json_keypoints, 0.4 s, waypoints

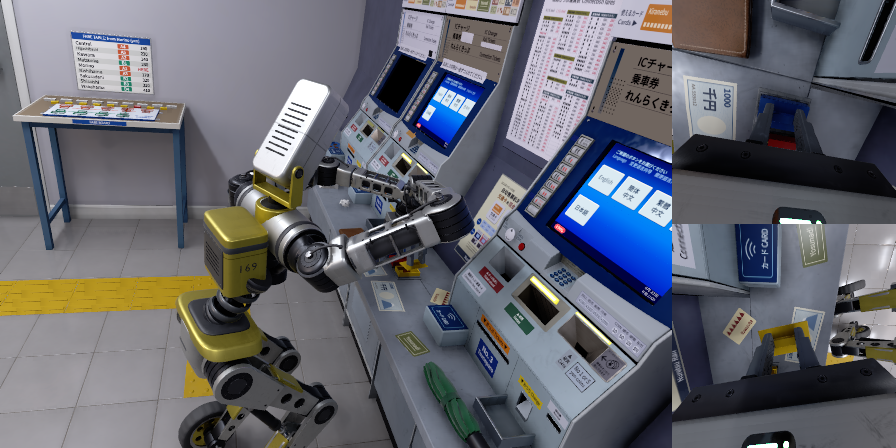R 391 -181 148, -2 -21 -98, -100 9 0, 29. L 539 61 43, 6 18 -98, 94 -34 0, 29. Base. Camera -447 -945 778, 52 73 -44, 84 -53 11
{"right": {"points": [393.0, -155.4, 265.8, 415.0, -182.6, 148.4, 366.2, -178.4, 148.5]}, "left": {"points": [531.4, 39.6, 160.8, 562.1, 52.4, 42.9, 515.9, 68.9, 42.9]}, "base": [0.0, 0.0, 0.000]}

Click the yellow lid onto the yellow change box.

{"right": {"points": [392.9, -155.6, 266.0, 412.5, -182.5, 148.6, 368.6, -178.8, 148.7]}, "left": {"points": [530.7, 40.2, 148.6, 559.2, 53.7, 30.7, 517.4, 68.7, 30.7]}, "base": [-0.1, 0.0, 0.000]}
